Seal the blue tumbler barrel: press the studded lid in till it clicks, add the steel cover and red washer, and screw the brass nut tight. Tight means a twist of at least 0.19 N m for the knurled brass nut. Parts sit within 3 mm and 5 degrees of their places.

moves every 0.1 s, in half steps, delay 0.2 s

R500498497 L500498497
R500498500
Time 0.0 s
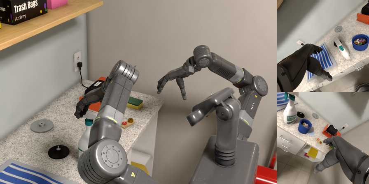C528 R546670564500600500409500542096t515488623i521606624m504606625r487607622l472604602e635660568 L473655490500600500591500458096t515512623i521394624m504394625r487393622l472396602e485632405

R498502507499500501500
R498510518497500503500
R493520531494500505500e489550518
R485532540493500507500e482562522
R475542541493498507500e470576527
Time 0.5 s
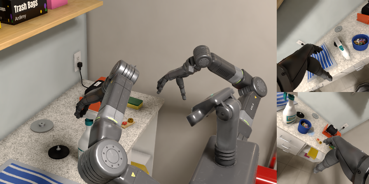C528 R545671566499600499409500542096t515488623i521606624m504606625r487607622l472604602e634663569 L473655490500600500591500458096t515512623i521394624m504394625r487393622l472396602e485632405

R461550538493494504500e453586529
R445556529494490503500e436584531
R430558518496486501500
R415552502500482500500
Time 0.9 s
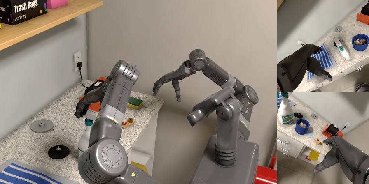C528 R542678574495600494409498541096t515488623i521606624m504606625r487607622l472604602e628678575 L473655490500600500591500458096t515512623i521394624m504394625r487393622l472396602e485632405

R409542486504480499500e399554517
R409534475507478496500e403534510
R417524468510480496500e409520504
R428514466513482496500e422512501
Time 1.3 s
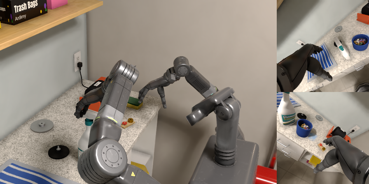C528 R524690576496599491404499529096t515488623i521606624m504606625r487607622l472604602e609693579 L473655490500600500591500459096t515512623i521394624m504394625r487393622l472396602e485632404

R443508468511484498500e436506498
R463502477507490499500
R482500486
R496496493503498500500
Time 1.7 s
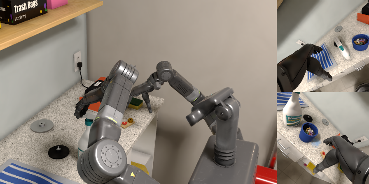C528 R509695570500600498401500515096t515488623i521606624m504606625r487607622l472604602e592695580 L472655490500600500591500459096t515512623i521394624m504394625r487393622l472396602e485632405

hold
hold
hold
hold
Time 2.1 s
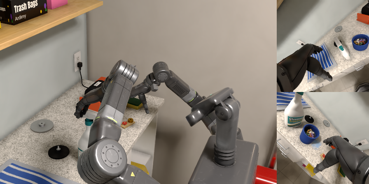C528 R506695569500600500401500513096t515488623i521606624m504606625r487607622l472604602e589696580 L473655490500600500591500458096t515512623i521394624m504394625r487393622l472396602e485632405

hold
hold
R502496496
hold
R502496496
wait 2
B502498502
B508491510
B518481522
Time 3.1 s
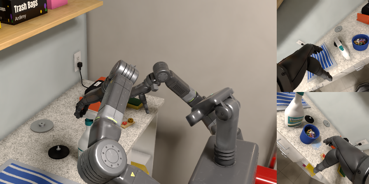C528 R506695569500600500401500513096t515488623i521606624m504606625r487607622l472604602e589696580 L473655490500600500591500459096t515512623i521394624m504394625r487393622l472396602e485632405

B529471534
B537463542
B541459547
B542458549
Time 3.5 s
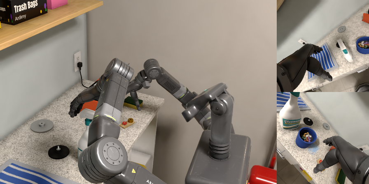C528 R493694574500600501400500505096t515488623i521606624m504606625r487607622l472604602e577696589 L466654492500600500594500465096t515512623i521394624m504394625r487393622l472396602e484632408

B540460546
B535465541
B528472534
B519481523
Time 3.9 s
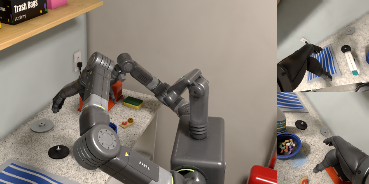C528 R468695584501600500400501493096t515488623i521606624m504606625r487607622l472604602e547696610 L451655500500600499597500478096t515512623i521394624m504394625r487393622l472396602e481632418

B509491511
hold
hold
hold
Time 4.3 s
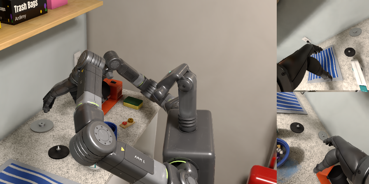C528 R454695586501600500401501485096t515488623i521606624m504606625r487607622l472604602e530695619 L443655501500600500599500485096t515512623i521394624m504394625r487393622l472396602e479632422

hold
hold
hold
hold
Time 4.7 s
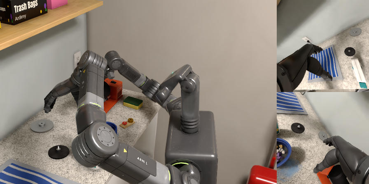C528 R455694586500600500401500485096t515488623i521606624m504606625r487607622l472604602e531695619 L444655501500600500599500485096t515512623i521394624m504394625r487393622l472396602e479632422

hold
R503496496 L503498496
Ri498500500m500487500r500495501
Ri496500500m500461491r500472499l501485506
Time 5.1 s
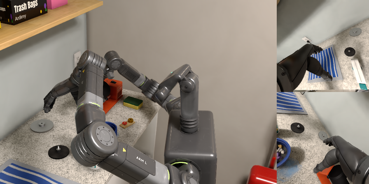C528 R454695586500600500401500485096t515488623i521606624m504606625r487607622l472604602e530696619 L444655501500600500599500485096t515512623i521394624m504394625r487393622l472396602e479632422

Ri495500500m501444468r501440477l505454502
Rm502454454r502442452l507437477
Ri498500500m502478461r505468448l506454454
Rl504483460
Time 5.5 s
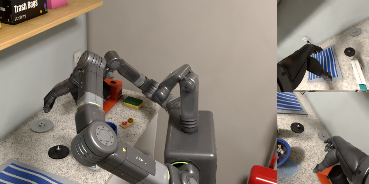C528 R454695586500600500401500485078t515488623i517605624m505555605r485558610l473570608e530696619 L443655501500600500599500485096t515512623i521394624m504394625r487393622l472396602e479632423

Rm500499493r500500489l501499481
Rm500500498l500501494
R500498496t500504501i500496501r500500499l501500496
R496502488500496500500t500510501i500490501
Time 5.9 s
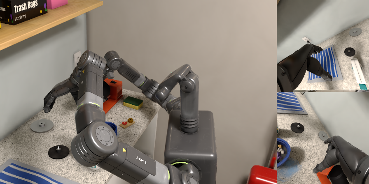C528 R454695586500600500401500485072t515488623i515605624m506543575r490540567l478538563e530696619 L443655501500600500599500485096t515512623i521394624m504394625r487393622l472396602e479632423

R488506477500490500500t500511501i500488501
R479512462500482500500t500513500i500487500
R469518446500476500500t500512500i500487500
R460526433500470500500t500513500i500487500
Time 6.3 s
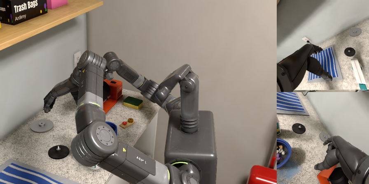C528 R453695584500600500402500482058t515497624i516595625m506544575r490540566l479539560e529696618 L443655501500600500599500485096t515512623i521394624m504394625r487393622l472396602e479632423

R454530425500466500500t500513500i500487500
R451532419500464500500t500512500i500488500
R450530418501464502500t500510500i500490500
R448528419499464503500t500508500i500496500
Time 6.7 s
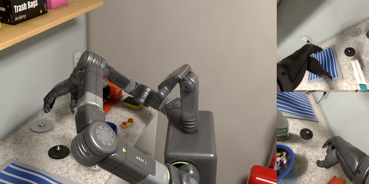C528 R445701572501600500407501463034t515512624i515579625m506544575r490540566l479539560e519700613 L443655501500600500599500485096t515512623i521394624m504394625r487393622l472396602e479632423

R449530420499464503500t500500499i500498500
R451532424500466500500t501512497i501485496m500500498r500500498l500501498
R457534428500468500500t500502500i499499500m500500499r500500499l500501500
R468532436498472501500t501510498i501491498m500500499r500500499l500500499
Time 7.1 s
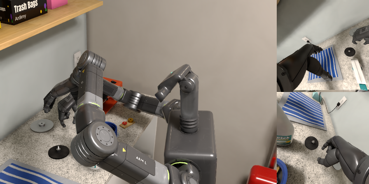C528 R433709554500600500422500438020t515522624i516570625m506544574r490540566l479539560e507703603 L443655501500600500599500485096t515512623i521394624m504394625r487393622l472396602e479632423

R478530446499478503500t499497502i499507502m500500501r500500501l500500501
R486526458501482502500
R493520468501486502500
R496514478500492500500t500498500
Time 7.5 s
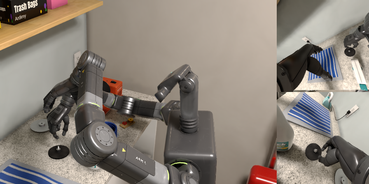C528 R426716541500600500435500424012t515528624i516565625m506544574r490540565l479539559e499706593 L443655501500600500599500485096t515512623i521394624m504394625r487393622l472396602e479632423

R498508487500496500500
hold
hold
hold
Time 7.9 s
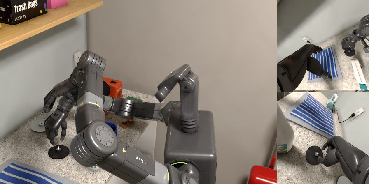C528 R425719538500600500439501420017t515524624i515569625m506544574r490540566l479539560e497707590 L443655501500600500599500485096t515512623i521394624m504394625r487393622l472396602e479632423

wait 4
R503506496
R504518494
R504530494
R502534495
R501532497
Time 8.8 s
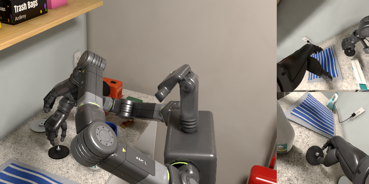C528 R425720537500600500439500421017t515524624i515569625m506544574r490540566l479539560e497708590 L443655501500600500599500485096t515512623i521394624m504394625r487393622l472396602e479632423

R501526497t500503500i500497500
R502516499t500505500i500495500
R504508498t500505500i500495500
R502502499t500505500i500494500
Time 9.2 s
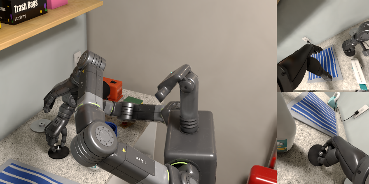C528 R425727537500600500439500421017t515524624i515569626m506544574r490540566l479539560e499712590 L443655501500600500599500485096t515512623i521394624m504394625r487393622l472396602e479632423

Rt500504500i500495500
Rt500501500i500498500
Rt500504499i501494498l500500499
Rt501511497i502488496m500500497r500500497l500500497
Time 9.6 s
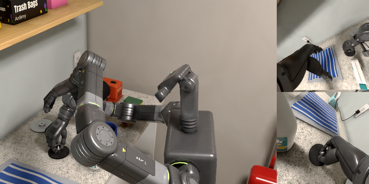C528 R425729537500600500439500421007t515531624i515562626m506544574r490540566l479539560e499712590 L443655501500600500599500485096t515512623i521394624m504394625r487393622l472396602e479632423

Rt502516495i503484494l501500497
Rt501516495m500500497r500500497
R504494498t501517494i502485494m500500497r500500497l501501498
R504486498m500500497l501500498
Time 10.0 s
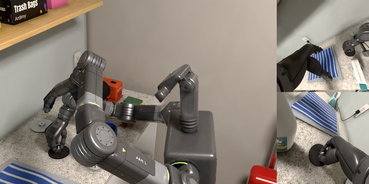C528 R425729537500600500439500421005t515532624i516560625m506544572r490540564l479539557e499712590 L443655501500600500599500485096t515512623i521394624m504394625r487393622l472396602e479632423

R504472500t502516495m500500497r500500497l500500498
R508458503500498500500m500500497r500500497l500500498
R519442511500496500500
R529428523500496500500m500500497r500501497l500501498
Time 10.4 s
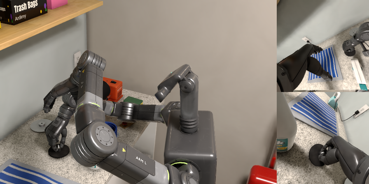C528 R425727537500600500439500421004t515533624i516560625m506544569r490540561l479540555e499711590 L443655501500600500599500485096t515512623i521394624m504394625r487393622l472396602e479632423

R539420534500496500500
R545416540500496500500m500500497l500501498
R551416544500494500500
R558418545m500501498r499501499l500501499e521460537
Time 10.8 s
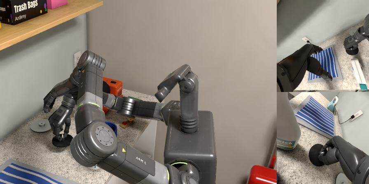C528 R430713541500600500441500419005t515532624i516560625m507544565r490541557l479541552e499706594 L443655501500600500599500485096t515512623i521394624m504394625r487393622l472396602e479632423

R569430539500496500500
R584444534500496500500
R594466522499494498500i503485495r500502499
R600488513501494497500
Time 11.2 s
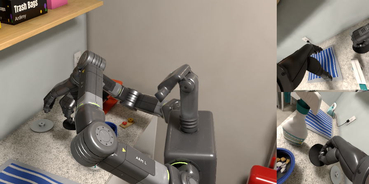C528 R442697550499600500444500417005t515532624i516560625m507545563r490542556l478542551e504699601 L443655501500600500599500485096t515512623i521394624m504394625r487393622l472396602e479632423

R596504504
R584512498
R567514496499498498500
R553512494t503514495i501486495
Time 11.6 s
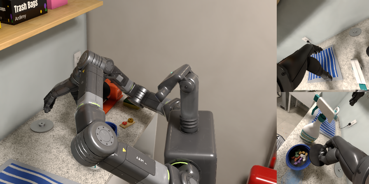C528 R461694554499600500447500415005t515533624i517560625m507545563r490543555l478542551e514699610 L443655501500600500599500485096t515512623i521394624m504394625r487393622l472396602e479632423

R539510494499498498500
R527504496t502513496i501487496
R516502496t502514496
Ri503485495
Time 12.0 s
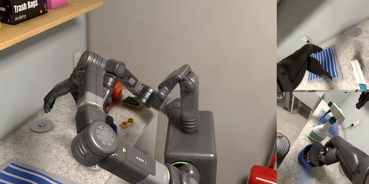C528 R473697554500600500448500415005t516533624i516560625m507545563r490543555l478542551e522701614 L443655501500600500599500485096t515512623i521394624m504394625r487393622l472396602e479632423

Ri502486495
Rt501512496i502487495
Rt501511497i501488496
Rt501510497i502489497
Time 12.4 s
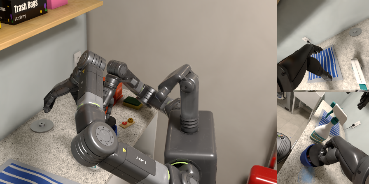C528 R474697553500600500448500415005t516533624i516560625m507545563r490543555l478542551e524702615 L443655501500600500599500485096t515512623i521394624m504394625r487393622l472396602e479632423

Rt501512496i502488496
hold
Rt501511497i502489496
Rt501510497
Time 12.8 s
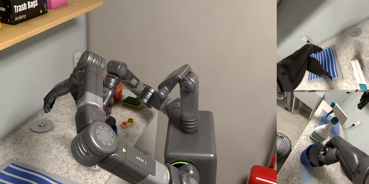C528 R474697553500600500448500415005t516533624i516560626m507545563r490543555l478542551e524702615 L443655501500600500599500485096t515512623i521394624m504394625r487393622l472396602e479632423

Rt501511497
Rt502514496i502487496
R501500497i502486495
R501502497499500498500
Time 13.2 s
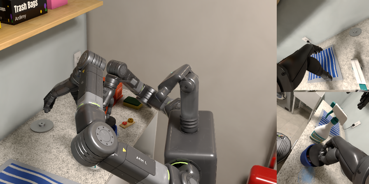C528 R474697553500600500448500415006t516532624i516560625m507545563r490543555l478542551e524702615 L443655501500600500599500485096t515512623i521394624m504394625r487393622l472396602e479632423

R503504496500500496500t501513496
R502506495499498494500
R500508496499500494500t501512496i502487496
R500508496499500494500
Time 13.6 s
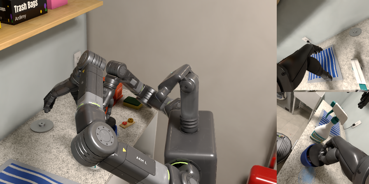C528 R474698553502600499448500415005t516533624i516560625m507545563r490543555l478542551e524702615 L443655501500600500599500485096t515512623i521394624m504394625r487393622l472396602e479632423

R500508496499500494500
R502508495499500494500i501488496
R502508495499500494500t501511497
R503506496499500494500t501510497i501489496
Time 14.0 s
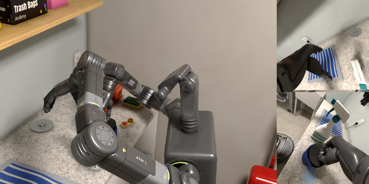C528 R474700553506600499448502414005t516533624i516560626m507545563r490543555l478542551e523703614 L443655501500600500599500485096t515512623i521394624m504394625r487393622l472396602e479632423

R501506497
R501506497i502490497
R499506498t501511497i502489497
R499506498t501513496i502487496
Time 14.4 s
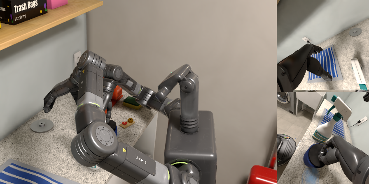C528 R475702552511599498448504414005t516532624i516560625m507545563r490543555l478542551e523704614 L443655501500600500599500485096t515512623i521394624m504394625r487393622l472396602e479632423

R498504501
R498502501t501512497i502488496
R500502500503500505500t501511497i502489496
R504504498504500509500t500509497
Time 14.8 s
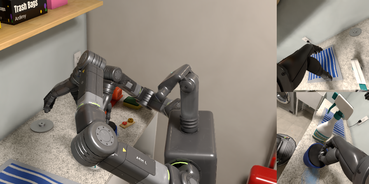C528 R474704553511599498448504414005t516533624i516560626m507545563r490543555l478542551e524705614 L443655501500600500599500485096t515512623i521394624m504394625r487393622l472396602e479632423

R505502497505500511500i501490497
R506502495505500511500
Rt500513497i502487496
Rt500514496i502486495
